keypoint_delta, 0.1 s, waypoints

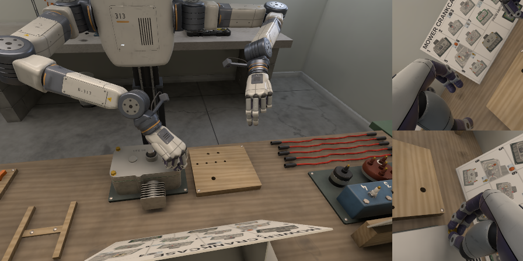R -51 489 428, 3 100 -1, 87 -3 -50, 0, tips 15 40 122, 24 56 124, 6 55 124, -10 42 56, -23 41 51. L 195 386 540, 15 94 -30, 29 25 92, 50, tips 15 -15 124, 24 -79 126, 6 -79 125, -10 -40 66, -21 -39 60. Base. Camera 604, 2 63 77, 100 -3 0

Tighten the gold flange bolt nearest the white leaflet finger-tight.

R503506503506500496492500493t500504499i499498499m500499499r500500500l501500500 L501501498501502506499500497t500500500i500500500m500499500r500500499l500500500 B500500500
